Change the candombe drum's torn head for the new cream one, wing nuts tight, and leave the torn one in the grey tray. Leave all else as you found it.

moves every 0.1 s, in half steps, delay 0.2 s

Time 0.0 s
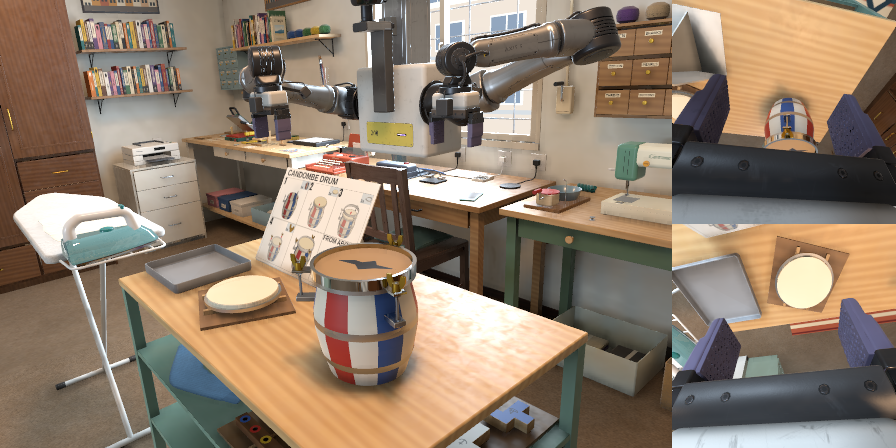C517 R459537569500600500561500421094e443506648 L566544537500600500561500421094e646490551

hold
B500503502
B500510507
B500520514
B500531521
B501540528
B502548533
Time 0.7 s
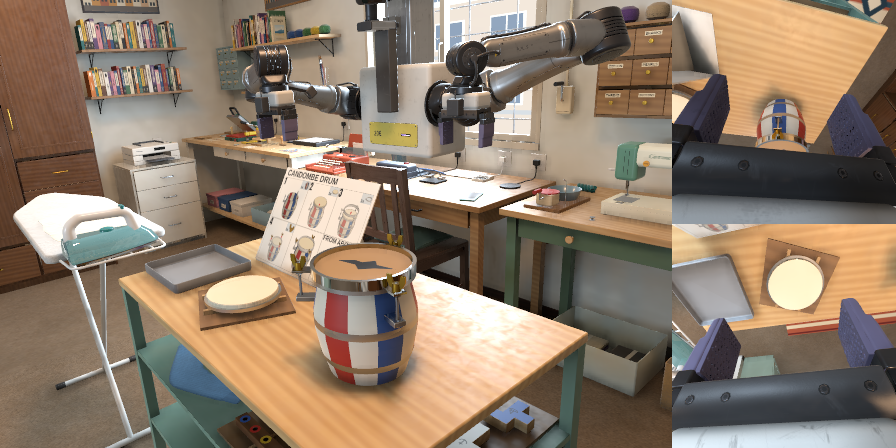C517 R465537562500600500564500423094e446506642 L573544533500600500564500423094e651490549

B503554537
B505559541
B507563544
B509565546
B512565546
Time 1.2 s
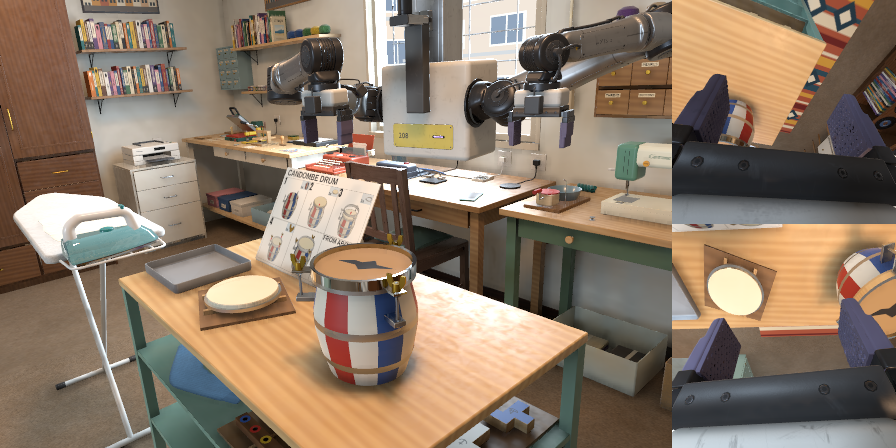C517 R498537526500600500574500433094e467506606 L609544512500600500574500432094e682490541

B515563545
B516560542
B516555539
B516548535
B515541531
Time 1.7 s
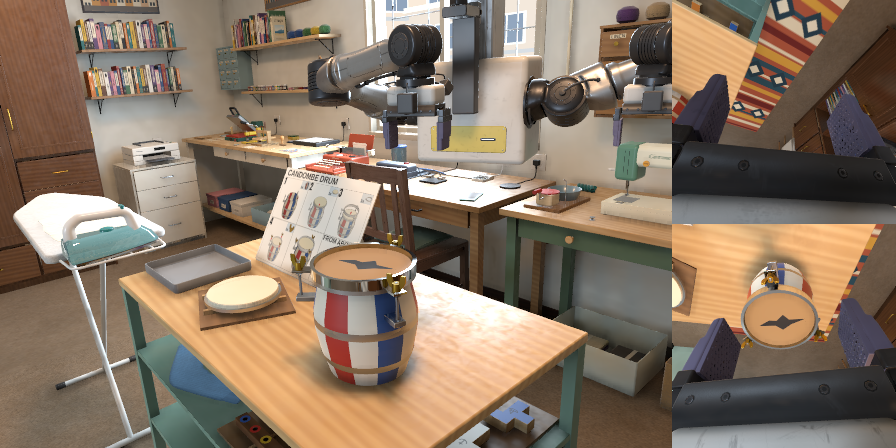C517 R540537486500600500584500446094e497506559 L652543491500600500584500446094e720490532

B512532525
B510523518
B507514511
B502506505
hold
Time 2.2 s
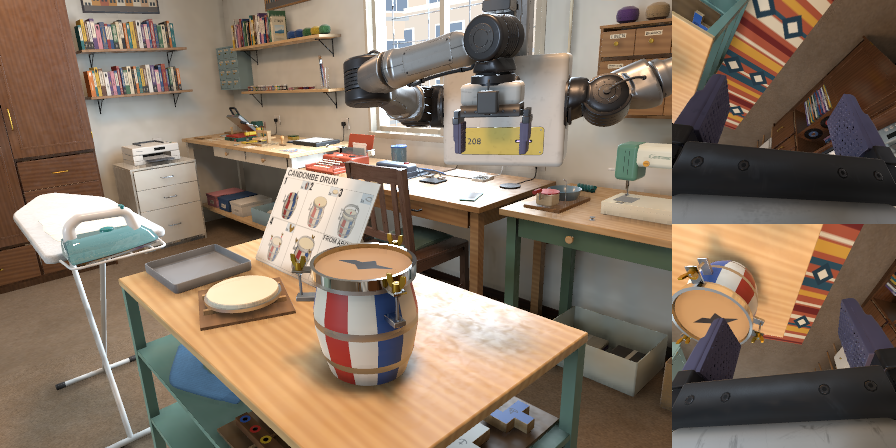C517 R565537465500600500589500455094e517506531 L676543480500600500589500454094e742490528

hold
hold
hold
hold
hold
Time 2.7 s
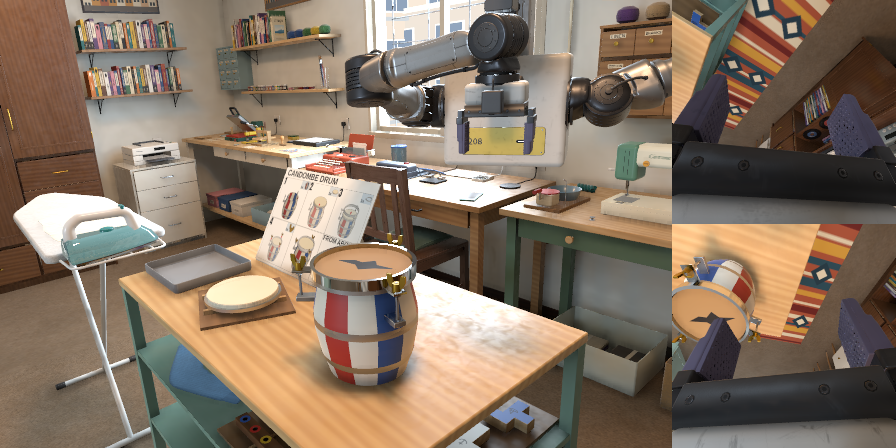C517 R566537464500600500589500455094e518506529 L677544480500600500589500455094e743490528

hold
R485498500500518500500
R469498501500538500495
R448496501500560500500
R435494500500576500492
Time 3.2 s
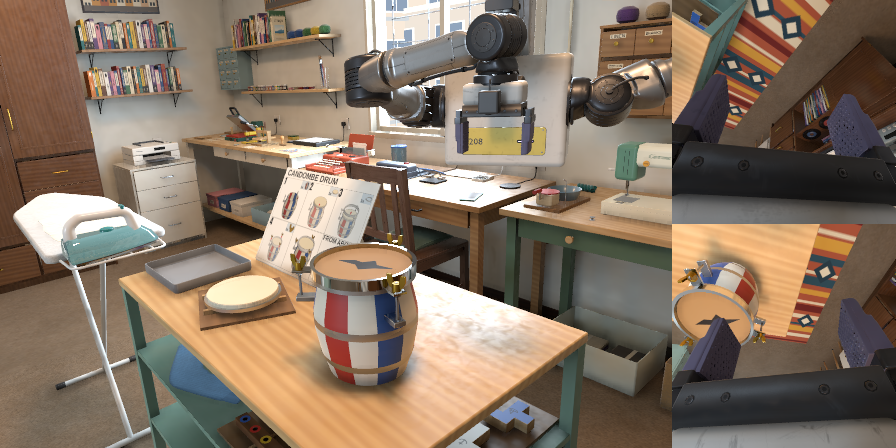C517 R563537464500600500582500443094e516505530 L677544480500600500589500455094e743490528

R430492502500584500500
R430492502500586500496
R430494502500586500500
R429494500500586500497
R429492500500586500500
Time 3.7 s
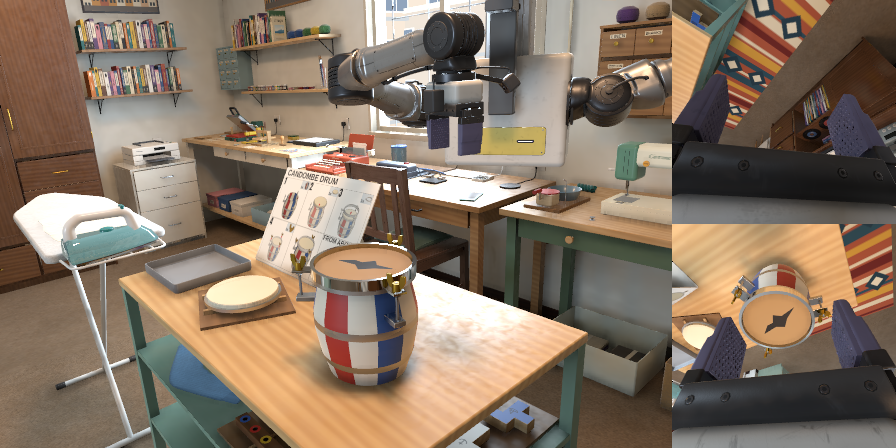C517 R544535464500600500518500402082e507504536 L677544480500600500589500455094e743490528

R430492502500586500496
R430494502500584500500
R430494502500584500497
R430496502500586500500
R432498501500586500497
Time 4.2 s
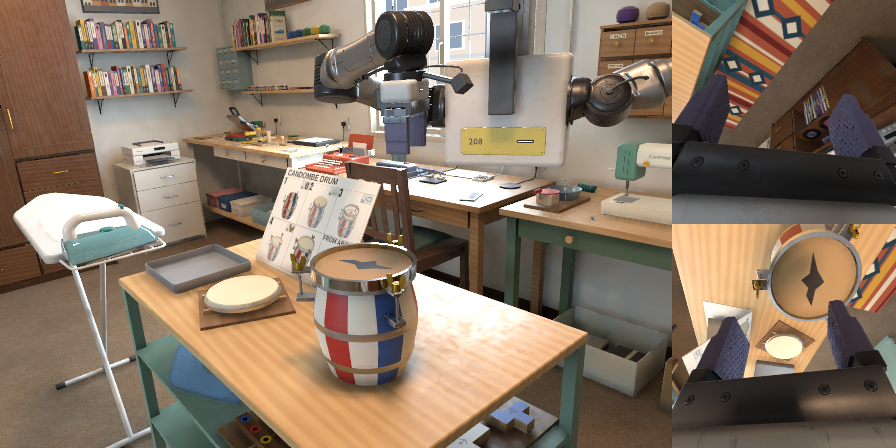C517 R526533465500600500446500416072e501503540 L677544481500600500589500455094e743490528

R435502500501586502500
R437508500501586502496
R442514501500584500500e488498514
R444522502500586500497
R446526501500586500500
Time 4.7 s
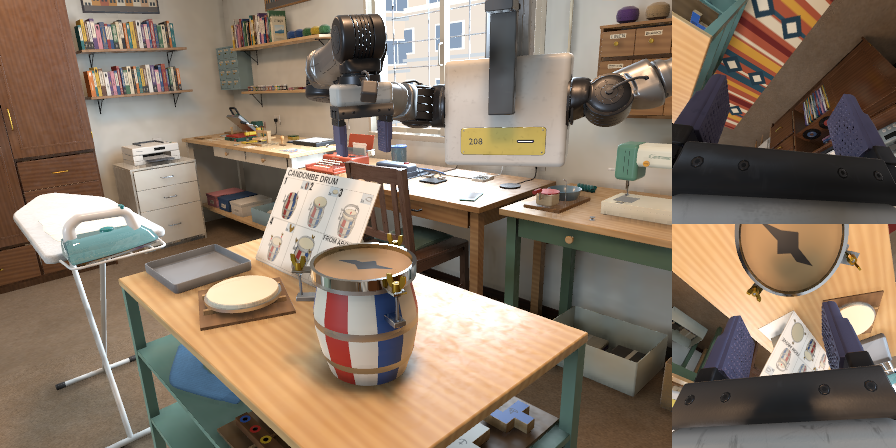C517 R507535465500600500400500490065e496503545 L677544480500600500589500455094e743490528

R452534502500586500497
R456540500501586502500
R456546500501586502496
R461550501500586500500
R463556503500584500497
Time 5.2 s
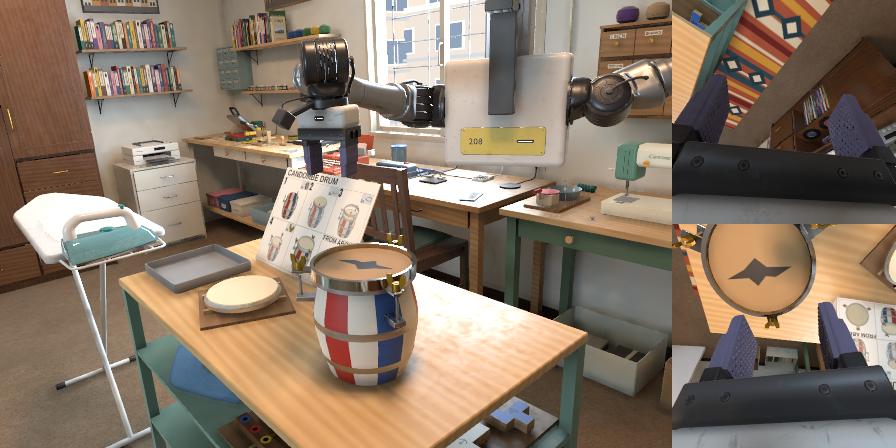C517 R494543465500600501421500561055e493506546 L677544481500600500589500455094e743490528

R466560500500584500500
R466562500498586501497
R467564501500586500500
R467562501500584500497
R471556500501578502500
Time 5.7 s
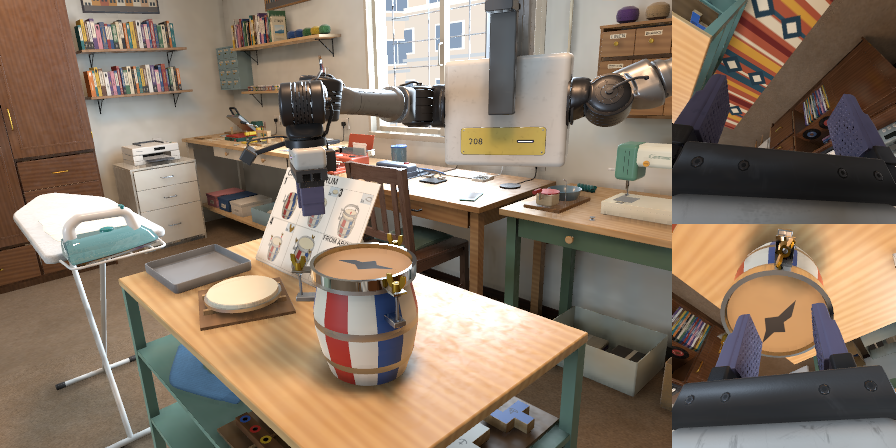C517 R484559466500600500491500600049e490513547 L677544480500600500589500455094e743490528

R475548501501568502500
R483534499500548500500
R487522500500530500500
R494510500500516500500
hold
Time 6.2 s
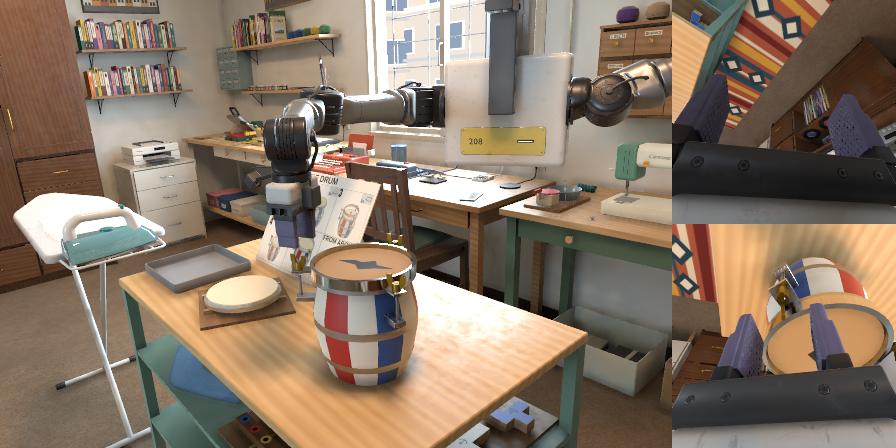C517 R478572466500600500550499587046e490521546 L677544481500600500589500455094e743490528

hold
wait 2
L499502496501498502500
L498504492502498506500e505516494
L497508488502496508500e508526491
L495510485503494510500e509530489
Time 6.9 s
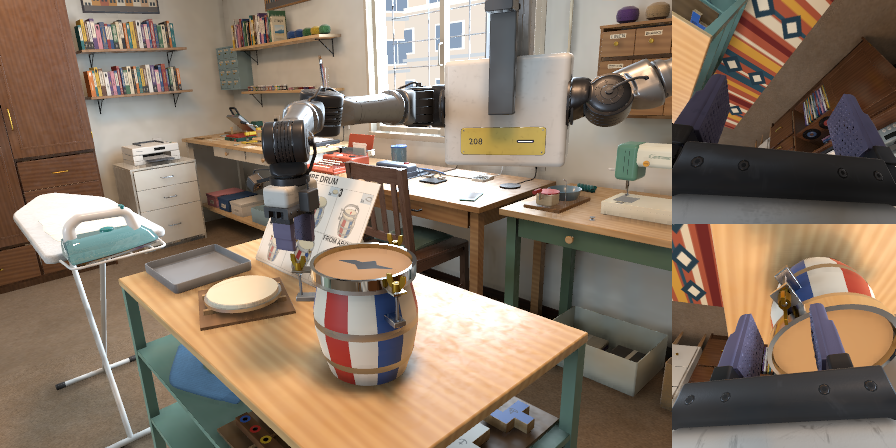C517 R477573466500600500554500584046e490521546 L677544480499600500590501456094e744491527

R500500500 L494512481503494512500e508536485
L491514478504492513500e507542481
L488518474505492517500e506550479
L486522473508492519500e505556475
L483524470508492519500e502562470
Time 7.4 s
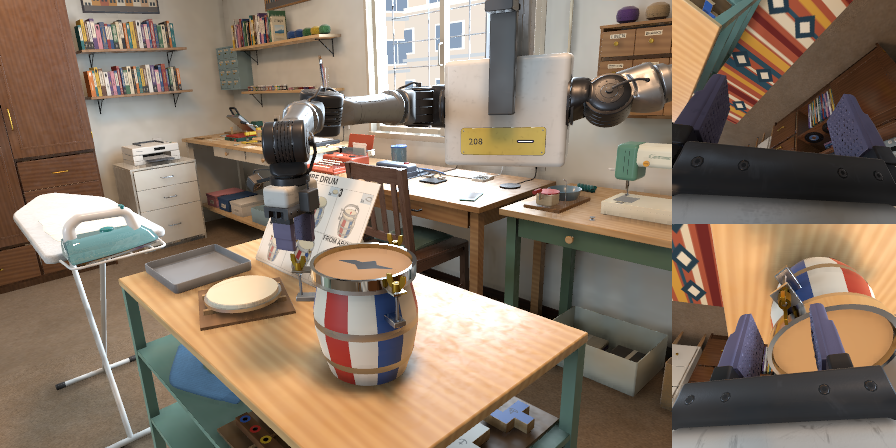C517 R477573466500600500553500584046e490521546 L675547476489599503591511460094e745499524

L477526465510492520500e499564467
L468530463510492520500e489572457
L461534461512492519500e484574455
L453536462514494521500
L446538460514496521500e470572446
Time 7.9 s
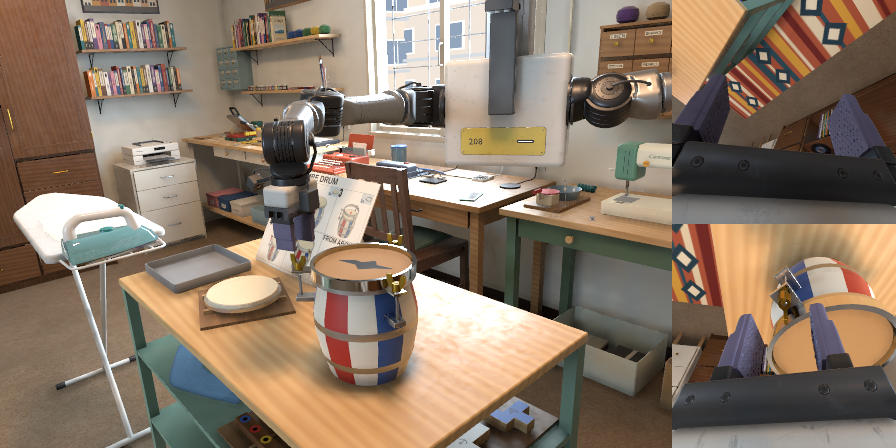C517 R477573466500600500553500584046e490521546 L670554467470595510590531469094e745517515

L436536461516496518500e461572445
L424536462516498518500e451566441
L415536467517500516500e440564438
L405532470516502512500e429556436
L394530473515504510500e417546433
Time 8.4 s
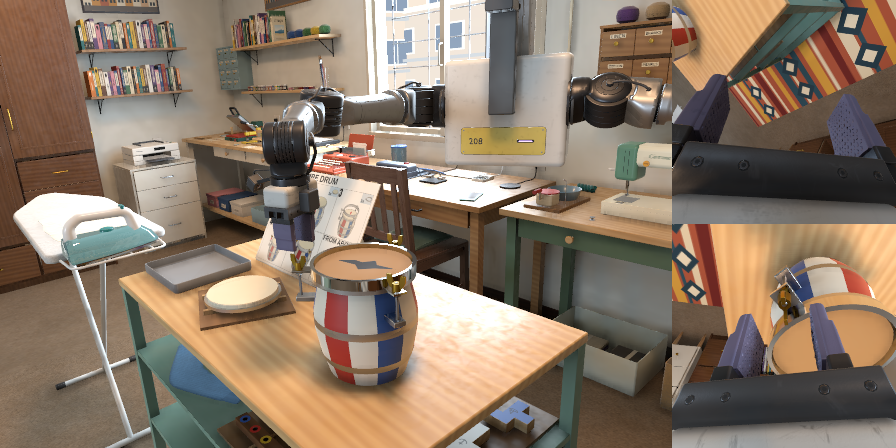C517 R477573466500600500553500584046e490521546 L653564456453585522583552479094e735537500

L385526478515506510500e410540435
L379520486514508506500e403536439
L375516493513510502500e393524440
L370510499510512499500e390508445
L368506506508512498500e385498451
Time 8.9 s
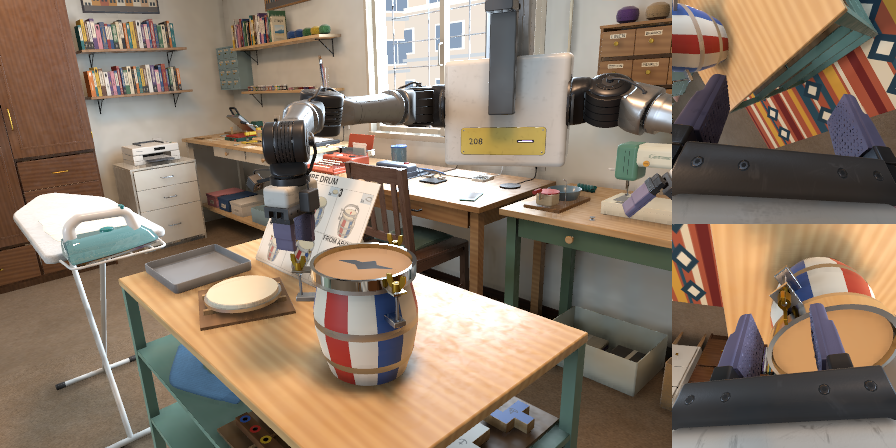C517 R477573466500600500553500584046e490521546 L620572449447575539577562484094e705551478

L370502513507510494500e381492458
L372502519505510490500e377486465
L377502522502508485500e381470473
L384502524498504480500e384460480
L394502523495500476500e384458489
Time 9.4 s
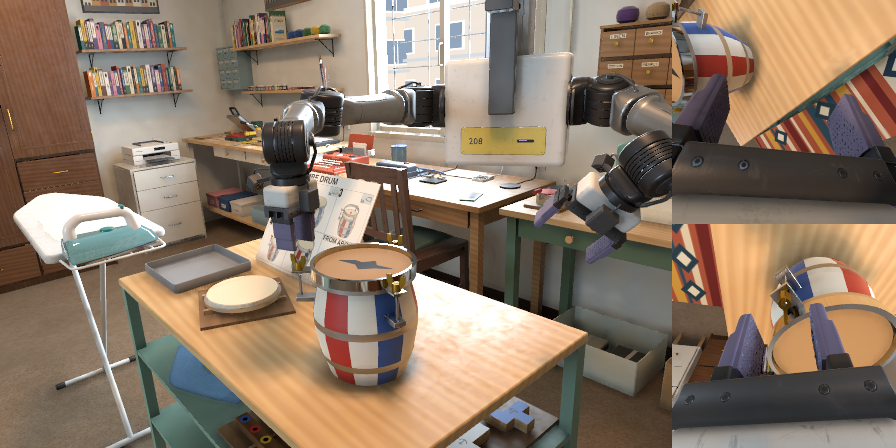C517 R477573466500600500553500584046e490521546 L587573452456574550578559481094e678549469

L402502521490496474500e389454498
L410500520486496475500e395446504
L420496518484494475500e401442511
L429492513482492476500e410444518
L436488509479492477500e415444523
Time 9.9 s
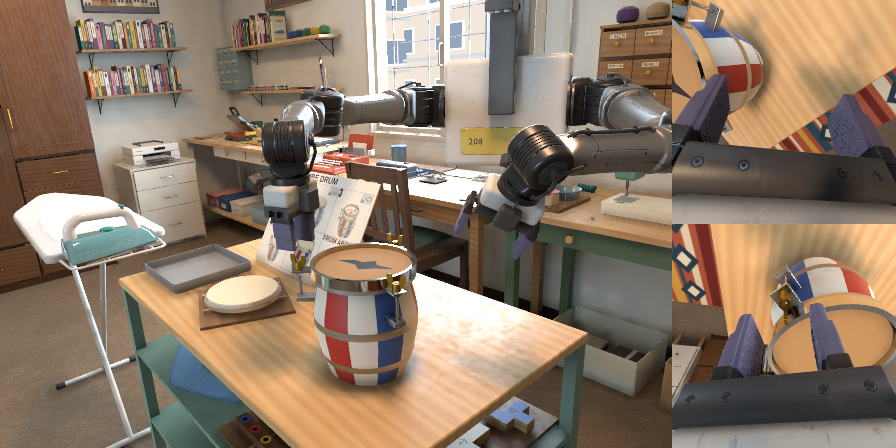C517 R477573466500600500553500584046e490521546 L558574458474585545589539478094e646537466

L442486507477490480500e423450527
L449484505476490484500e433456528
L457480502477492486500e440452530
L462480499478492488500e446458530
L466478500478492490500e452466529
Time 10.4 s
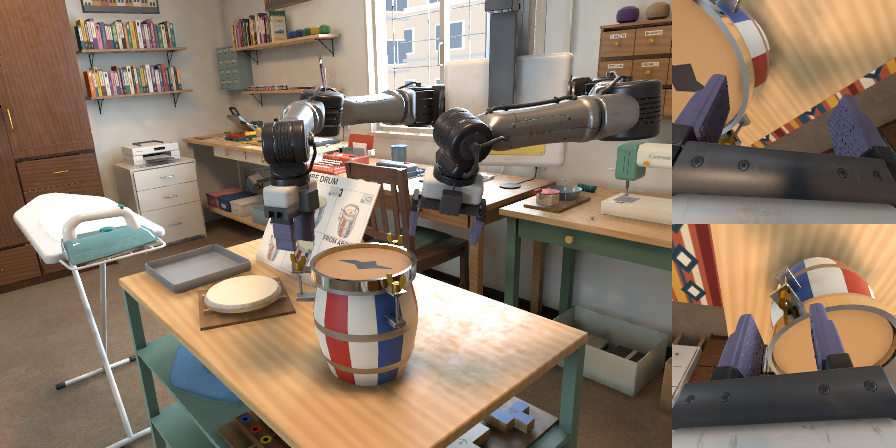C517 R477573466500600500553500584046e490521546 L540570460491597524597514481094e620520475

L471478500481492491500e460470528
L475480499483494492500e467472529
L480482497486494496500e471478521
L487486498489496497500e484484515
L491490498491498498500
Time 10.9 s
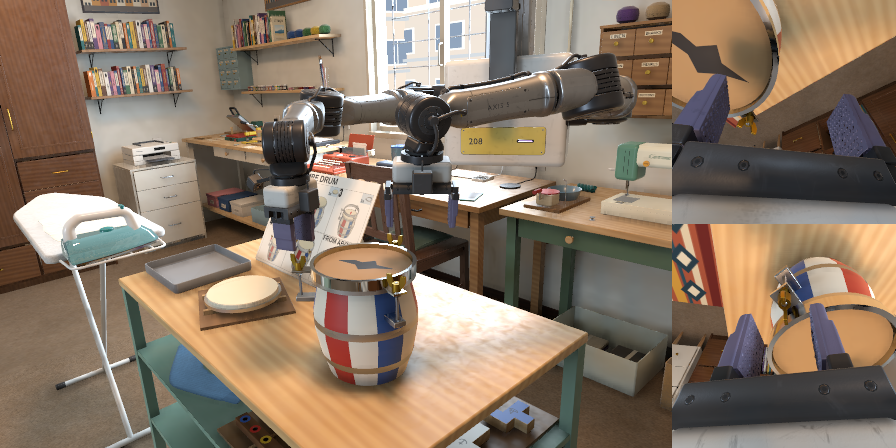C517 R477573466500600500553500584046e490521546 L531564460499600506599502487094e609512482

L494494500496498499500
hold
hold
hold
L500516500500500500478
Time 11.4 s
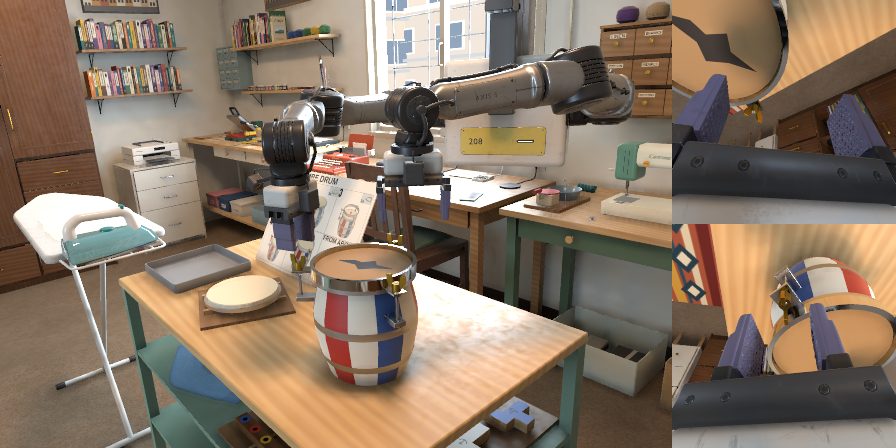C517 R477573466500600500553500585046e490521546 L530562460500600500599500489094e608511484

L500534500500500500460
L501548502500500500460
L500552500498500501460
L500544500500500500460
L500526500500500500460
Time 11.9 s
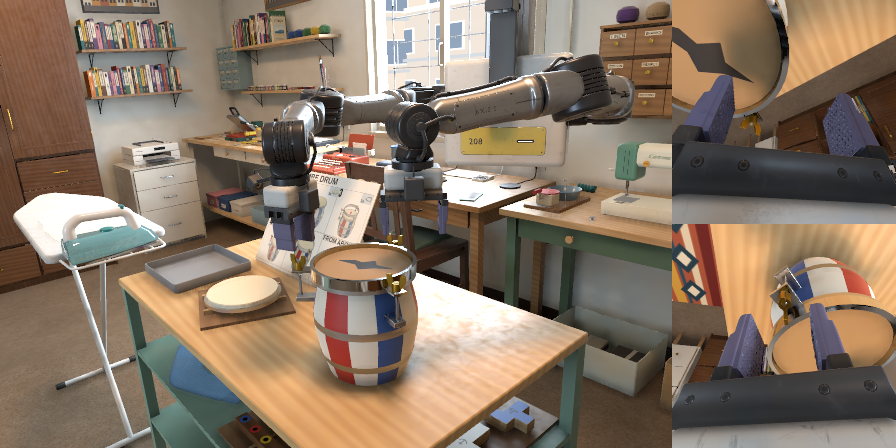C517 R477573466500600500553500584046e490521546 L530570460500600500599500489080e608514483

L500512500500500500461
hold
hold
L499500498
hold
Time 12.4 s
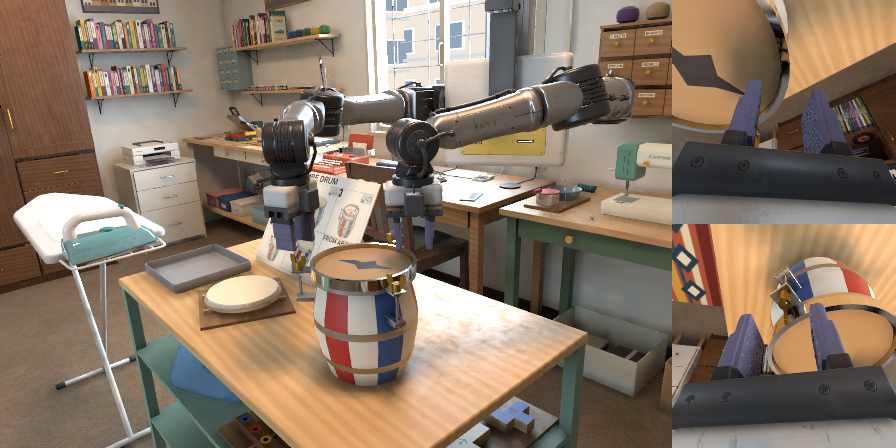C517 R477573466500600500553500584046e490521546 L530575460500600500599500489035e607518483

hold
R502518499500506500500 L501518502e496502501
R502536499500512500460 L502534499500502500472
R502538501500510500460 L502536501
R502528499500508500460 L502530499500502500500
